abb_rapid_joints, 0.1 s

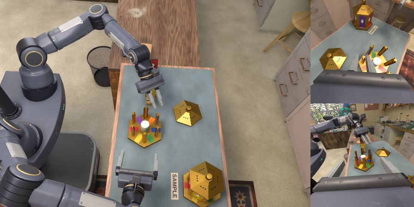R joints 34 45 15 68 41 87 63, 553 -227 215, 8 96 -27, 100 -8 0, 110. L joints 30 69 76 85 107 -48 -11, 618 25 162, 38 -63 -68, -86 -51 0, 22. Torso joints 542. Base. Camera 567 -553 1100, 4 53 -85, 100 2 6
T_ROB_R: MoveAbsJ [34.1,45.0,15.5,68.5,41.3,87.5,62.6], vmax, fine, tool0;
T_ROB_R: g_MoveTo 109.6;
T_ROB_L: MoveAbsJ [29.9,69.2,76.0,84.8,107.0,-48.3,-11.1], vmax, fine, tool0;
T_ROB_L: g_MoveTo 21.7;
Set_torso [541.5];
Set_base [0.0,0.0,0.0];

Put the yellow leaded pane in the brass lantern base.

T_ROB_L: MoveAbsJ [32.2,63.6,72.1,91.4,100.5,-42.6,4.9], vmax, fine, tool0;
Set_base [0.1,0.0,0.0];
